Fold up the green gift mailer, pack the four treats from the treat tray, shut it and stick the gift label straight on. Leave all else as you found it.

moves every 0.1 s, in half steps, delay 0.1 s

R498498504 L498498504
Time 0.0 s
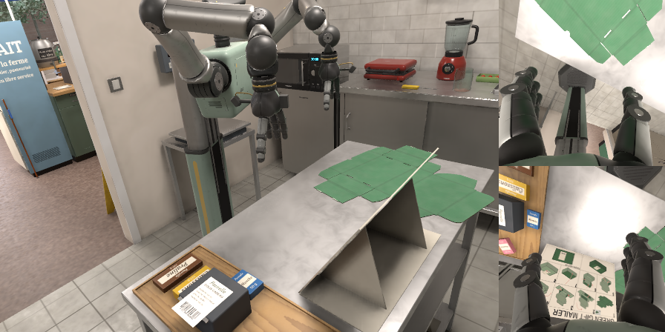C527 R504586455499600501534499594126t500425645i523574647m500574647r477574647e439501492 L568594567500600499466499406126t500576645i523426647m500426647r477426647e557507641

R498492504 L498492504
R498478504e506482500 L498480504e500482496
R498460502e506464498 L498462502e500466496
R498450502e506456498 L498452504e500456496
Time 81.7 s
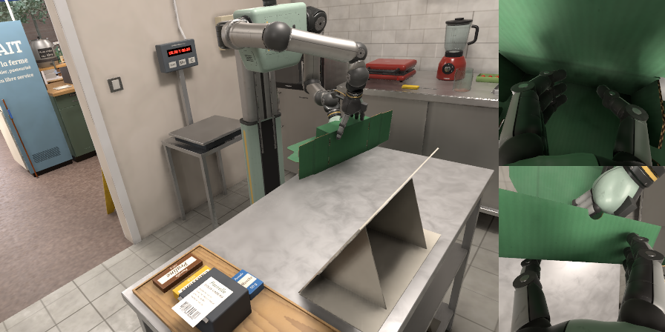C527 R588624574497593537567474570126t500425645i523574646m500574647r477576646e521530554 L589655590516577438588518545051t500535645i523467646m500467647r477466647e575614717

L488474550496492478500e486494522
Rr500480506 L493478562498490476500
L507480568500490476500m500499500
L529486570500492480500
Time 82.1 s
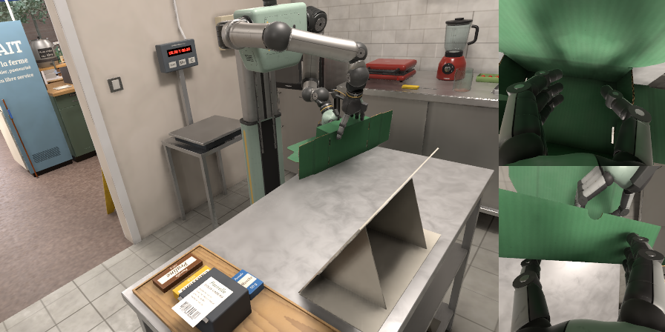C527 R588624574497593537567474570126t500425645i523574646m500574646r477575646e521530554 L588649601530572438587506549059t500539645i523463646m500463647r477463647e573611724

L559494565
L579500559500498496500
Rr500479506 L589502559
L584502553500504500500
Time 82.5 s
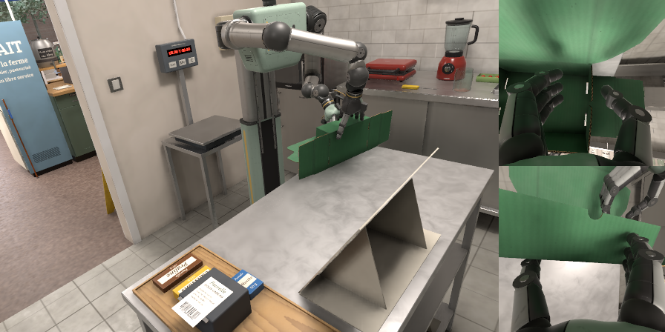C527 R588624574497593537567474570126t500425645i523574646m500574646r477575646e521530555 L599648613537570438586500552060t500540645i523462646m500462647r477463647e582606734

L576500539498516500500
Rr500479506 L568498525498526500500
L564500517500532500500
L560502511502536502500
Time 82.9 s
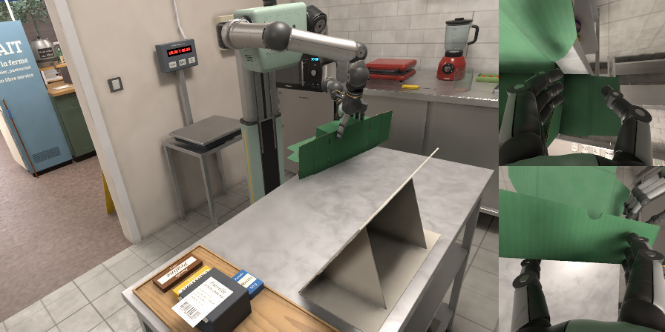C527 R588624574497593537567474570126t500424645i523574646m500574646r477574646e521530554 L617648622531569434590500543060t500540645i523462646m500462647r477463647e610589747

Rr500480506 L560502509502538502500
Rt500500501r500480507 L562502509500538502500
L562500507500538502500
L560498503500538500500
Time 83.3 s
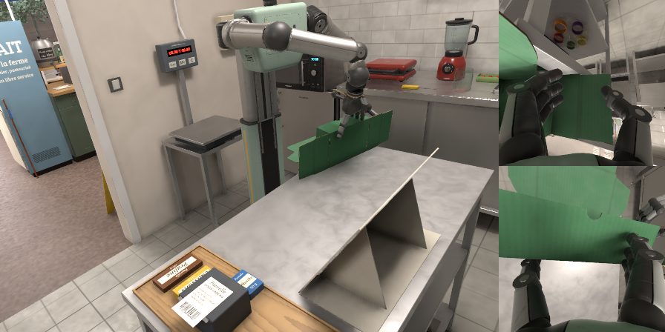C527 R588624574497593537567474570126t500424645i523574646m500574646r477574647e521530554 L631648624510569428599500513060t500540645i523462646m500462647r477463647e636565745

L558500498500538500500
R492514504t500501500 L554500494500538500500
L554498490500538500500
L554500490502536500500e522510460
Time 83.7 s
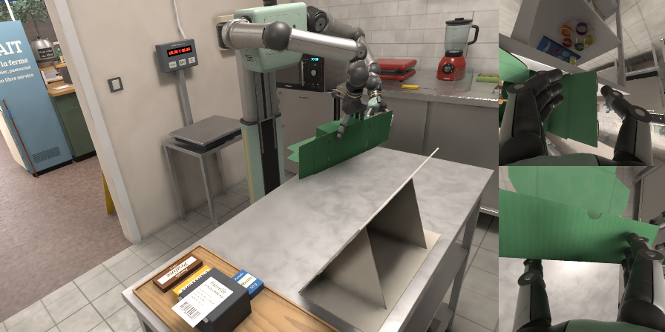C527 R588624574497593537567474570126t500424646i523574646m500574646r477574647e521530554 L644648623489569429599500485060t500540645i523462646m500462647r477463647e642560739

Rr500480505 L556500488500536500500e522518450
Rt500500499 L554498486500538500500e519528440
Rr500480505 L550498478500538500500
L542498466500536500500
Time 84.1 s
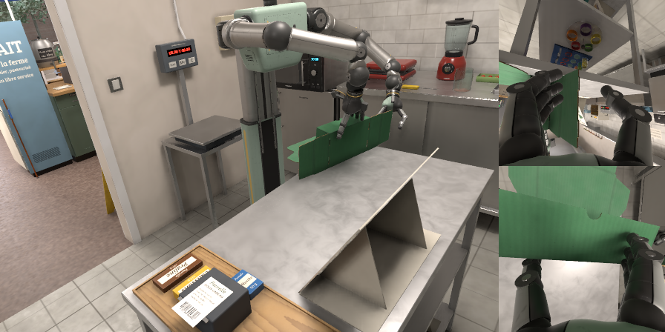C527 R588624574497593537567474570126t500425645i523574646m500574646r477574647e521530554 L655649620470569434591500459060t500540645i523462646m500462647r477462647e647565727

R492514504 L536498456502536500500
L526496446502534500500
L503496434500530500500
L479496432500524500500
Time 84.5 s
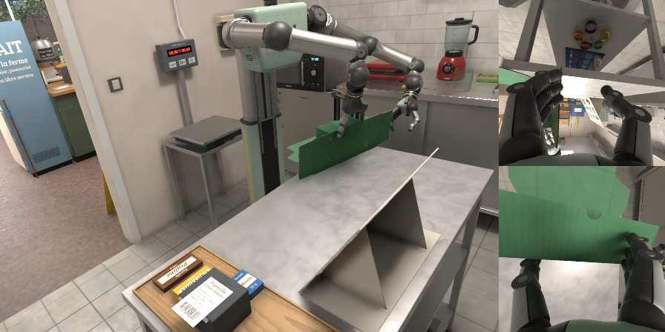C527 R588624574497593537567474570126t500424644i523574646m500574646r477573647e521530554 L662648610454569444577500437060t500540645i523462646m500462647r477463647e651570701

L458496444502512498500
Rr500482505 L450496460r500499500
R492516512 L458496472
R492516512r500491503 L476496482r500497500
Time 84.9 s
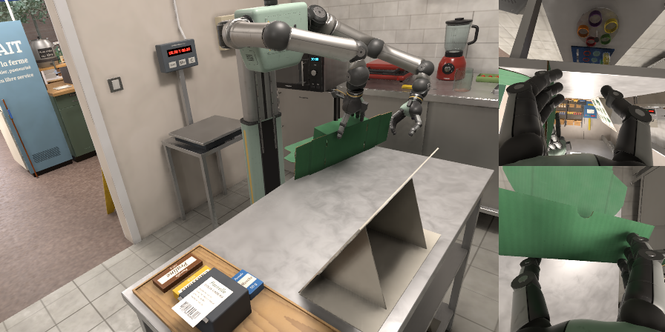C527 R588623573498593537567474569126t500425644i523574646m500574646r477566649e520529553 L657649602449569449571500430060t500540645i523462646m500462647r477464646e651571695

Rr500492503 Lr500498500
Rr500492503
Rr500492503
Rr500493503
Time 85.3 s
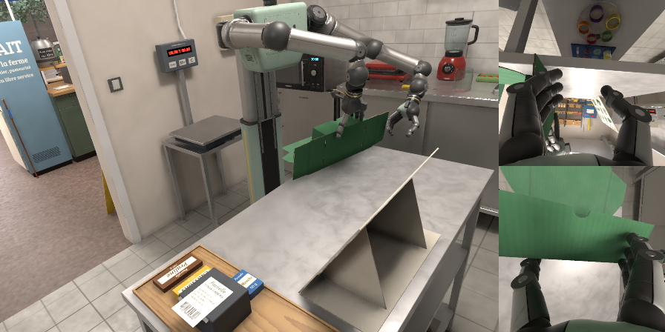C527 R588624573497593537568475569126t500425644i523574646m500574646r477569648e520529554 L654648599450569448572500430060t500540645i523462646m500462647r477462647e651572695

Rr500494502 L500498504
L500500504r500501500
Rr500493502
Rr500494502
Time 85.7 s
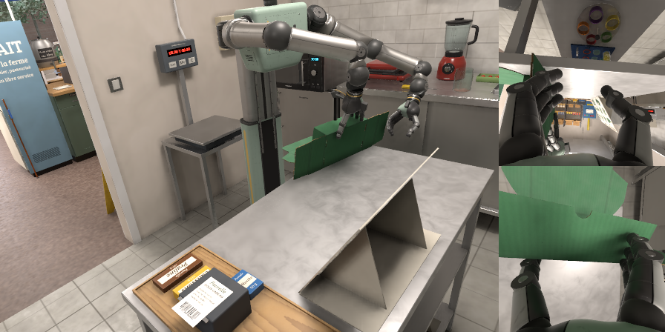C527 R588624574496593537568475569126t500425644i523574646m500574646r477571648e521529554 L654648600450569448572500431060t500540645i523462646m500462647r477462647e651572695

R494514506
Rr500494502
R494512510r500494503
R492512512r500494503
R492514512r500494503
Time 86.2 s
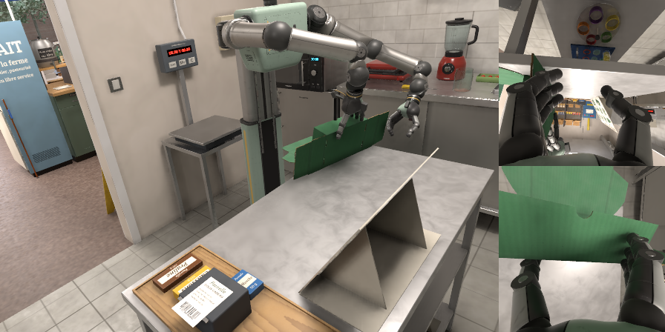C527 R588624574496593537568475569126t500425644i523574646m500575646r477574646e521530554 L654648600450570448572500431060t500540645i523462646m500462647r477462647e651572695

R490512512m500499501
Rm500498501
hold
R494514508
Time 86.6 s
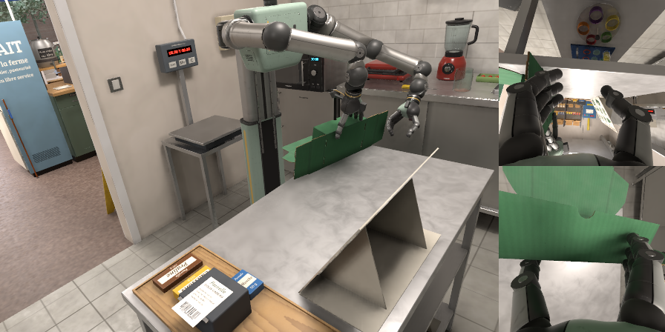C527 R587624575496593537568475569126t500424644i523574646m500575646r477576646e520530554 L654648600450570448572500431060t500540645i523462646m500462647r477462647e651572695

Rm500497501r500490503
Rr500490504
Rr500490504
Rr500490504
Rt500500501m500497502r500489504 L488498500
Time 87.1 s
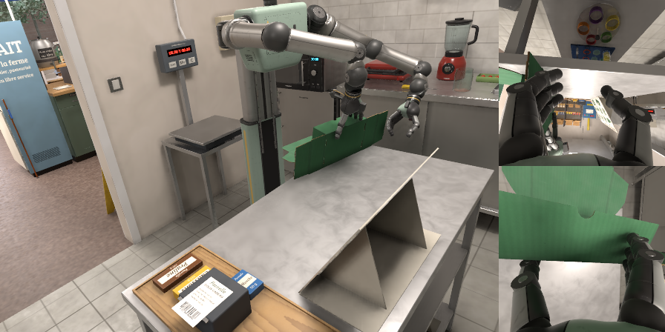C527 R587624575497593537567475569126t500424644i523574646m500575646r477576646e520530554 L654649600450570448572500431060t500540645i523462646m500462647r477462647e651572695

L460498498
R494512506 L438498501500496500500
Rr500489504 L442498510500486500500
Rm500497501 L456498524500476500500r500499500
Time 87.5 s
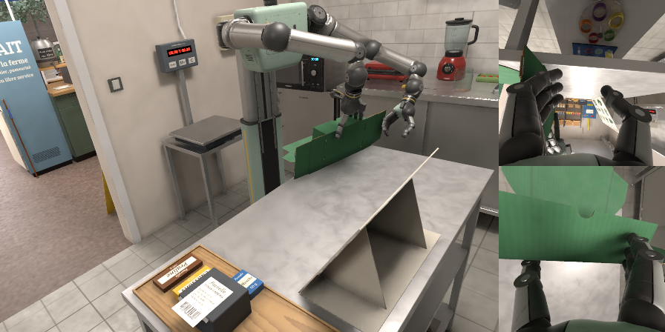C527 R587624575497593537567475569126t500424645i523574646m500575647r477575646e520530554 L647648599451570448573500432060t500540645i523462646m500462647r477462647e650573700

Rr500488504 L472500534500468500500
L478500540498464500500
L480498540498462500500
L478498540500462500500
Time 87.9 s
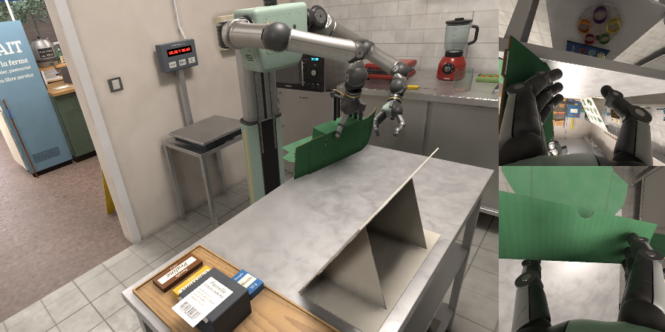C527 R587624575496593537567475570126t500424645i523574646m500574647r477574646e520530554 L641649607465570437588500452060t500540645i523462646m500462647r477463647e645572723

Rm500497500 L474498536500462498500
Rr500488505 L470500534498462498500
L466500534498462500500
L466500532500462500500
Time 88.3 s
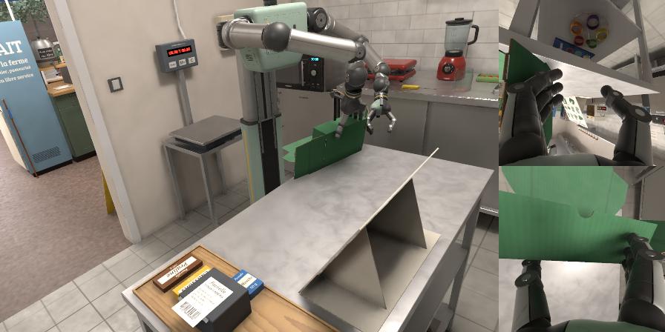C527 R587624575496593537567475570126t500424645i523574646m500573647r477575646e520530554 L636648613482570430597500475060t500540645i523462646m500462647r477462647e643568733

Rm500499501 L464500530500462498500r500498500
L462500528500462498500
L458500528500462498500
Rr500487505 L454500526498466498500
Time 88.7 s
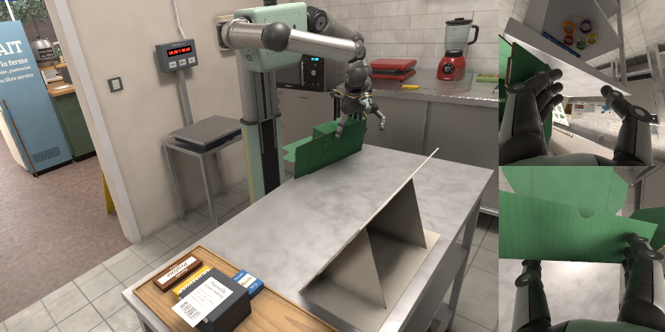C527 R587624575497593537567475570126t500424645i523574646m500573647r477575646e520530554 L629648621505570428600500507060t500540645i523462646m500462647r477462647e636567743

Rr500486504 L440500523500476500500
Rm500499500 L430500515500488500500
L422500503
L424500495
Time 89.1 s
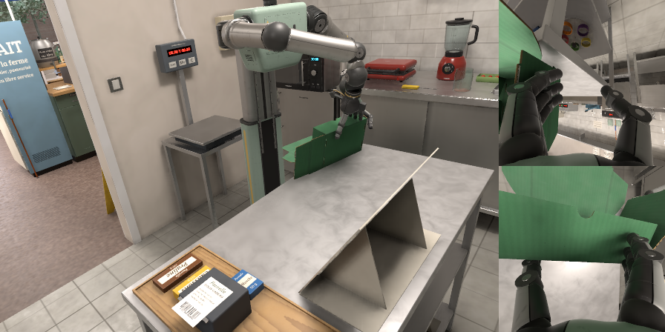C527 R587624575497593537567475570126t500424645i523574646m500573647r477575646e520530554 L616648625515570430598501522060t500540645i523462646m500462647r477462647e626575747

Rm500501500r500486505 L432498487r500499500
L442498480
L448498472
L456498466r500498500
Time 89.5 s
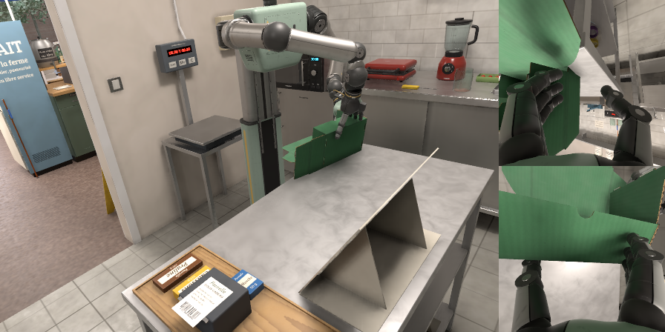C527 R587624575496593537567475570126t500424645i523574646m500574647r477575646e520530554 L604648622515570430598501522060t500540645i523462646m500462647r477463647e618584747

Rt500501499 L464500456r500494500
Rr500485505 L478498448r500491501
L498498446500500498500r500491501
L516500450r500492501
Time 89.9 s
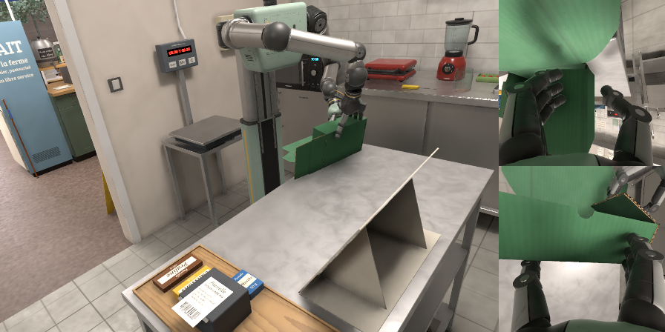C527 R587624575497593537567475570126t500425644i523574646m500574647r477575646e520530554 L597648613515570430598501522060t500540645i523462646m500462647r477463646e608596739

L528500456500496500500
R494514506 L534500464500490500500r500498501
Rt500500501r500484506 L530498472500476500500r500502501
L524498480498464500500r500504501
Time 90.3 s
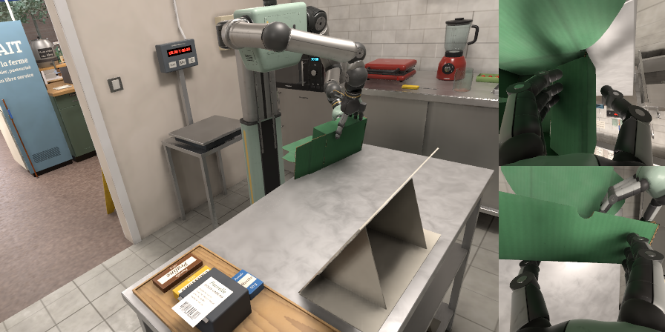C527 R587624575497593537567475570126t500425644i523574646m500574647r477575646e520530554 L601648605517570430597500524060t500540645i523462646m500462647r477455647e609599733

Rt500500501 L518498486500460498500r500506500
R494514506 L514500490500464498500r500508500
L510500494500478500500r500509500
Lr500509500
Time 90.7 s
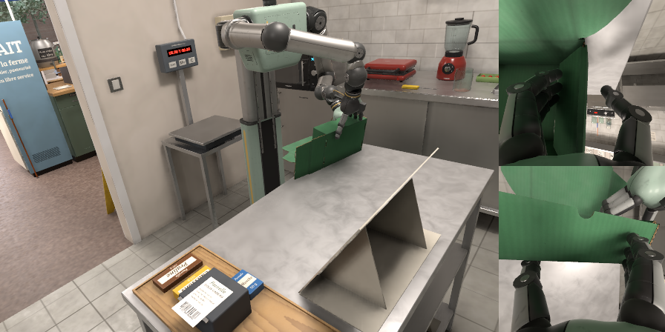C527 R587624575497593537567475569126t500424645i523574646m500574647r477575646e520530554 L604648602534569437587501548060t500540645i523462646m500462647r477456647e595609724

Rr500483505 Lr500510500
L510500502500496498500r500510499
Rr500482505 Lr500511499
Lr500512499
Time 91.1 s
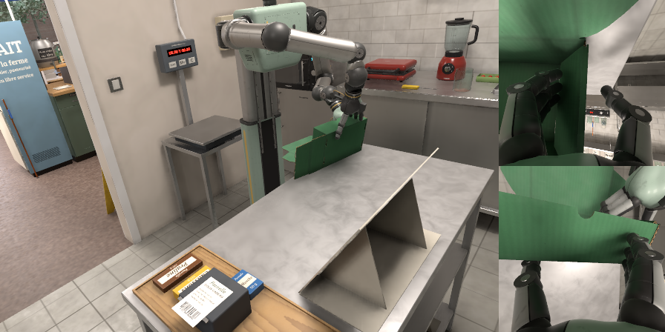C527 R587624575497593537567475569126t500424645i523574646m500574647r477575646e520530554 L604648602536569437587500550060t500540645i523462646m500462647r477457647e594609724

L508500500r500513499
R494514506494498508500r500482506
R494514506492498506500m500499500 Lr500513499
R492514506490500504500 Lr500514499
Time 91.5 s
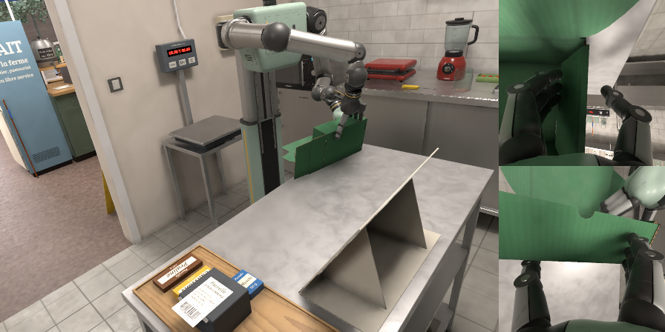C527 R587625575497593536567475570126t500424645i523574646m500574647r477575646e520530554 L604648602536569438587500550060t500540645i523462646m500462647r477459646e594609723

R494514508490500504500
Rr500481506 Lr500514499
R494514506m500498501 Lr500514499
hold
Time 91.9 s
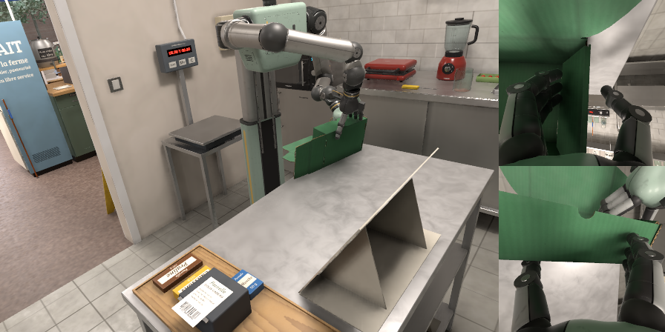C527 R587625575500594534567475570126t500424645i523574646m500575646r477575646e518530553 L604648602536569438587500550060t500540645i523462646m500462647r477461647e594609723

Rr500480506
hold
Rm500498501
L510498500496498498500t500498500i500502500m500502500r500505500
L512496498484502492500t500495500i500505500m500505500r500501500
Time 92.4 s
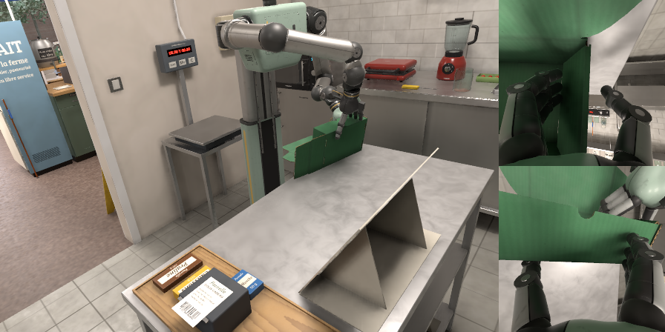C527 R587625575500594534567475570126t500424645i523574646m500574646r477575646e518530553 L604648601536569437587500549060t500540645i523463646m500462647r477462647e594609723

Rm500498501r500480506 L512492494474504486500m500505500r500501500
L510490492468506484500t500495500i500505500m500505500r500501500
Rr500479506 L510490492466508484500t500495500i500505500m500501500r500500499
L510492492468508484500t500495500i500505500
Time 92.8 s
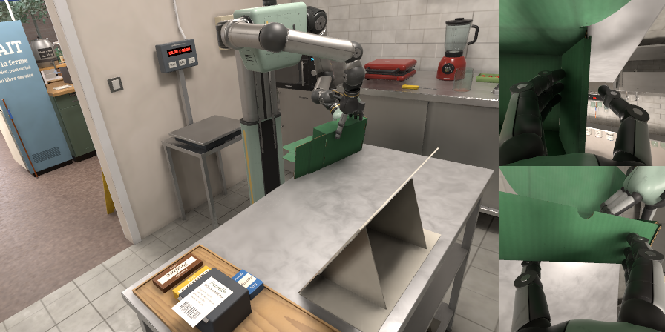C527 R587625576500594534567475570126t500424645i523574646m500574647r477574646e518530553 L606646599538550423590500544053t500534645i523468646m500464647r477459647e598606729

L510492490466508484500t500495500i500499500m500501500
L510490490466508484500t500495500i500500501m500501499
L510492492470506486500t500495500i500501500m500501500r500500501
L512494494482504492500t500495500i500501500m500501500
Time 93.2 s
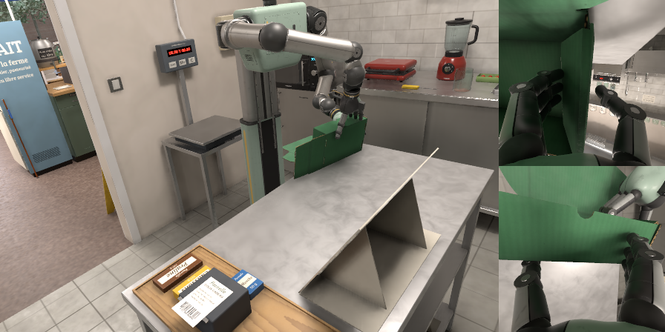C527 R587625576500594534567475570126t500424645i523574646m500574647r477574646e518530553 L606644597538527411592500539049t500529645i523464647m500463647r477459646e600604731

Rr500480507 L512496496t500495500i500501499m500501500
L512498498t500495500i500501500m500501500
L512498500t500495500i500501500m500501500
Lt500495500i500501500m500501500
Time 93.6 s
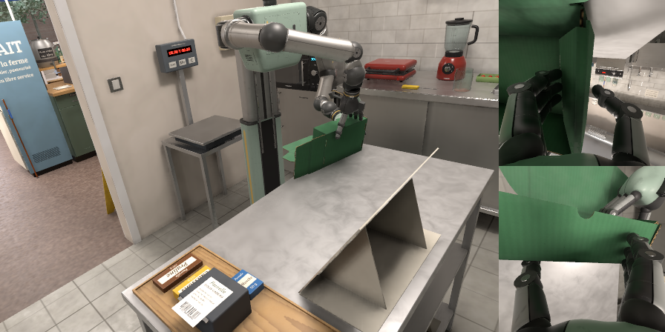C527 R587625575500594534567475570126t500424645i523574646m500574647r477574647e518530553 L607644597537525410593500538045t500525645i523462647m500462647r477459647e601604731

Rr500479506 L510498502t500495500i500501500m500501500
Rm500499500 L510498504t500495500i500501500m500501500
L508498504t500495500i500501500m500501500
Rr500480505 L508498504t500495500i500501500m500501500
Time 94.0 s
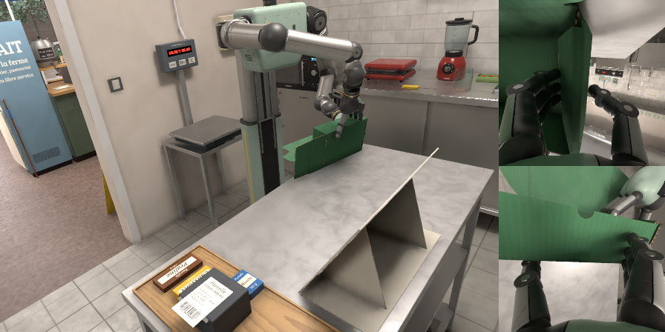C527 R587625576500594534567475570126t500424645i523574646m500573647r477574647e518530553 L608644598537525410593500538041t500518645i523460647m500460647r477458647e601603731

L508498504t500495500i500501500m500501500
Rr500480505 L506498506t500495500i500501500m500501500r500500499
Lt500499500i500501500m500501500
Lt500489495i500508499m500508499r500508499
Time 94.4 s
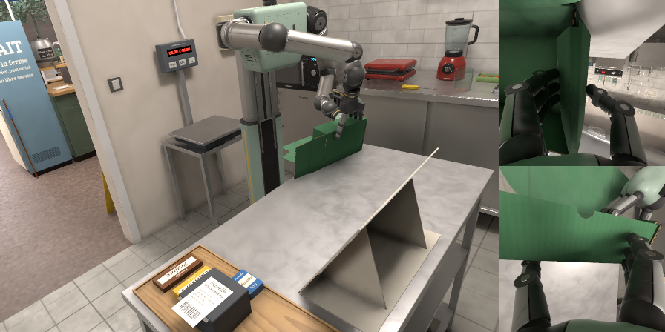C527 R587625576500594534567475570126t500424645i523574646m500574647r477574646e518530553 L608644598537525410592500538040t500515645i523458647m500458647r477457647e601603732

L504498506t500479489i500516498m500516498r500515499
Rm500500501 Lt500473484i500520497m500520497r500519498
Lt500476486
Lt500476486i500518497m500517497r500516497
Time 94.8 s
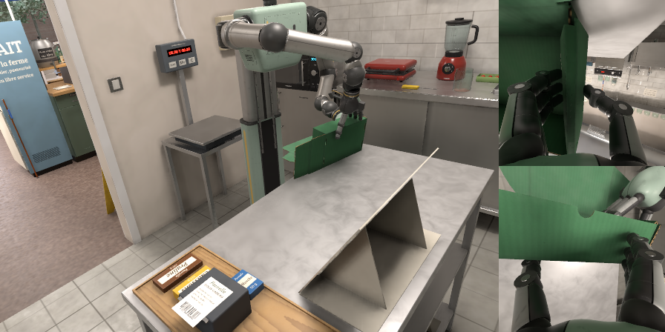C527 R587625576500594534566474570126t500424645i523574646m500574647r477574646e518530552 L609644598537524411592500539027t500509642i523464646m500464646r477464646e601603732

Rm500499500
L498498504
Lt500477487m500516497
L498498504500504500500
L500498504500514500500
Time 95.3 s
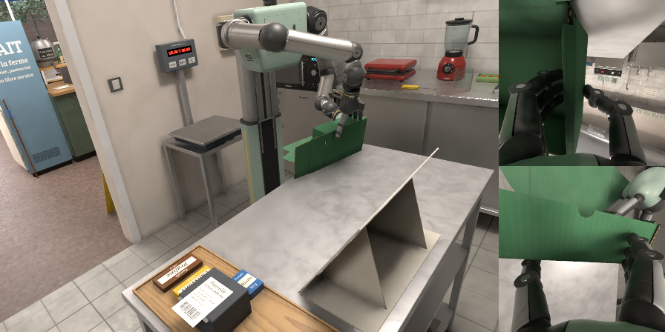C527 R587625576500594534566474570126t500424645i523574646m500574647r477574646e518530552 L609644598538524411592500539026t500508642i523465646m500465646r477465646e601603732

L502498504500522500500
R494514500 L500498506500526500500
Rr500480506 L500498506500526500500
L500498504500528500500
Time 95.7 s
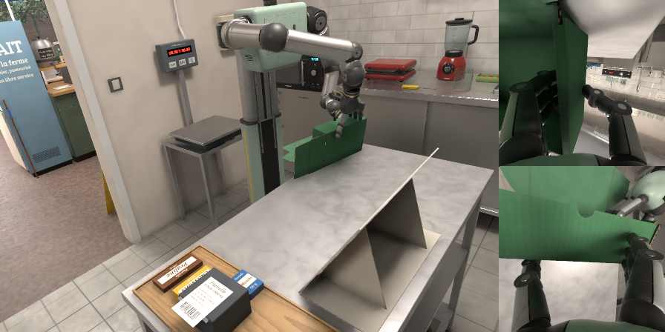C527 R587625576500594534566474570126t500424645i523574646m500574647r477574646e518530552 L609644598524524406597500525025t500508642i523465647m500465647r477466646e612597734

L500498504500526500500
Lt500479488i500518495
L496498504500508500500
hold
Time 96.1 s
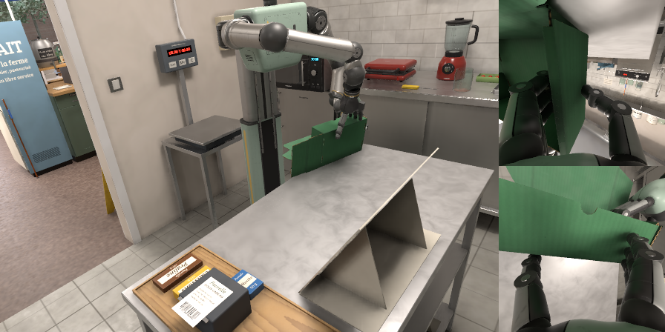C527 R587625576500594534566475570126t500424645i523574646m500574647r477574647e518530552 L610644598513524404599500513024t500507642i523465647m500466647r477467646e618594734

hold
L496498504500514498500
Rr500481506 L496498504500524500500
R494514502 L496500504500520500500
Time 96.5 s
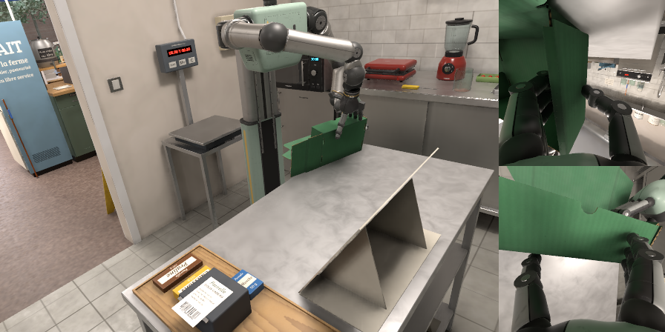C527 R587625576500594534566475570126t500424645i523574646m500574647r477574647e518530552 L610644598510524403599500510024t500507642i523464647m500466647r477467646e619593734

Rm500499500
Lt500479489i500518496m500515496r500511498
R494512502m500501500r500483505
Rm500501500
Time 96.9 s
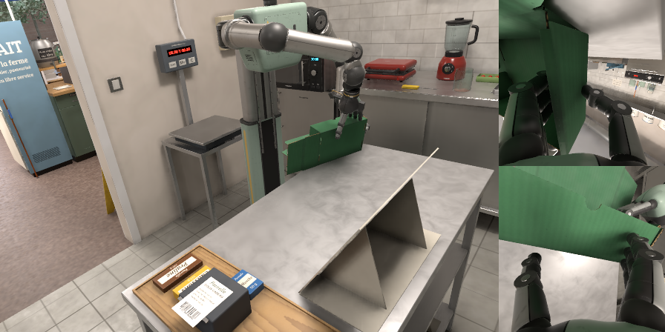C527 R587625576500594534566475570126t500424645i523574646m500574647r477572647e518530552 L610644598503524403600500503024t500508642i523465647m500466647r477467646e623590733

hold
R494514502r500484505
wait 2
Rr500485505 L494500502
L496500502
hold
Rm500499500r500485505 Lt500480489
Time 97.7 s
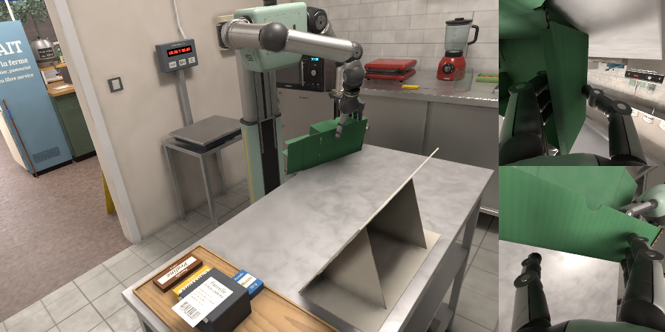C527 R587624576499594534567475570126t500424645i523574646m500575647r477573647e518530552 L610644598503524403600500503024t500508643i523465647m500466646r477468646e623590733

hold
Rr500486505
Rr500486504
hold
hold
hold
Rr500487504
Lt500480490
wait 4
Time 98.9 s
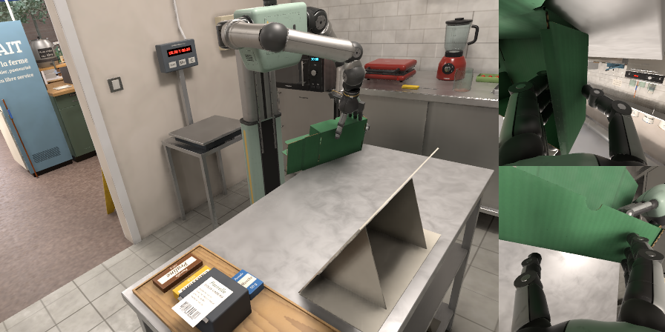C527 R587625576499594534567475570126t500424645i523574646m500574646r477573647e518530552 L610644598503524403600500503024t500508643i523465647m500466646r477468646e623590733

Rr500488505
hold
hold
Rm500499501r500488504
hold
Lt500481490i500518495
hold
hold
Rm500499500
hold
Rr500489503
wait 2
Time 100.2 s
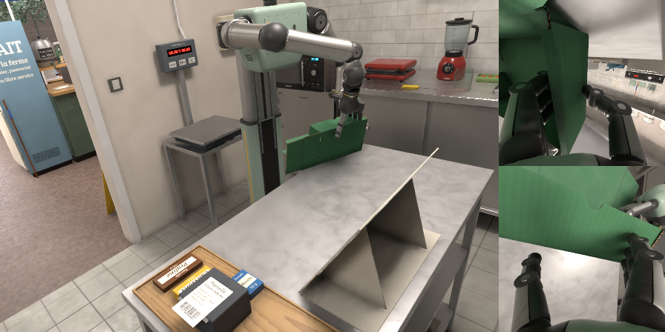C527 R587625576499594534567475570126t500424645i523574646m500574646r477573646e518530552 L610644598503524403600500503024t500508643i523465646m500467646r477468646e623590733

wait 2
Rm500499500
Rr500489504 Lt500481491r500510497
hold
Rr500490504
hold
